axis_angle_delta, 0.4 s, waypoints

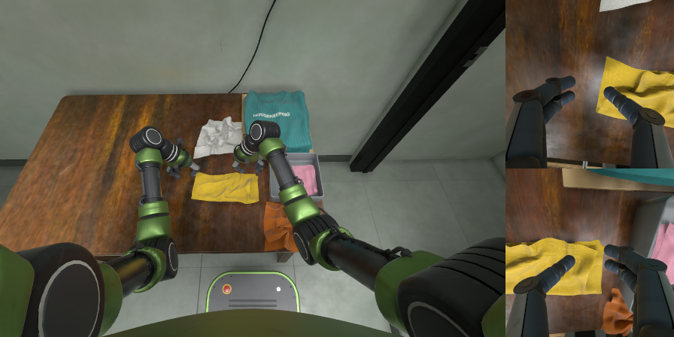R 553 13 62, 3 -9 -100, 13 -99 9, 40, tips 0 -29 146, 12 28 147, -12 28 146. L 532 263 67, 6 6 -100, 0 -100 -6, 39, tips 0 28 146, 12 -28 147, -12 -28 147. Base. Head 0 60. Camera 101 1 859, 50 0 -87, 0 -100 0

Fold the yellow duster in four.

right position: 0.5 1.6 1.0; rotation: 0.68 0.02 -0.73 4.8; gripper: 4.0; thumb: 0.0 -0.1 0.0; index: 0.0 0.0 0.0; middle: 0.0 0.0 0.0
left position: 0.0 -2.8 0.5; rotation: -0.69 -0.51 0.51 4.5; gripper: 4.0; thumb: 0.0 0.0 0.0; index: 0.0 -0.1 0.0; middle: 0.0 0.0 0.0
base: 0.0 0.0 0.0
head: 0.2 0.0
